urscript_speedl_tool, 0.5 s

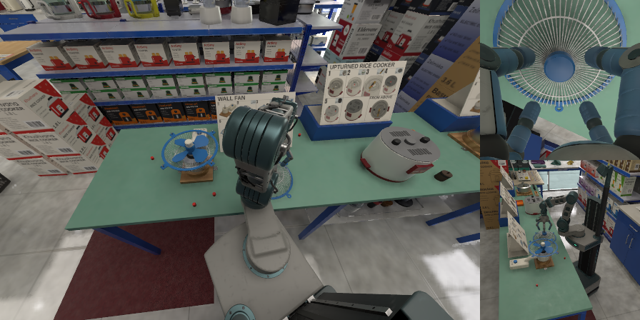R 144 573 450, 0 100 0, 100 0 -9, 81, tips 0 -50 157, 50 0 157, 0 50 158, -50 0 158. Base. Head -28 51. Camera 1550, 0 78 63, 100 0 0

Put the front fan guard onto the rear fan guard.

speedl(in_tool([-0.003, 0.002, 0.057, 0.00, -0.01, 0.03]), a=5)
rq_move(150)
set_thumb([0.000, 0.017, 0.000])
set_index([-0.016, 0.000, 0.000])
set_middle([0.000, -0.016, 0.000])
set_ring([0.018, 0.000, 0.000])
set_base([0.000, 0.000, 0.000])
set_head([0.00, 0.00])
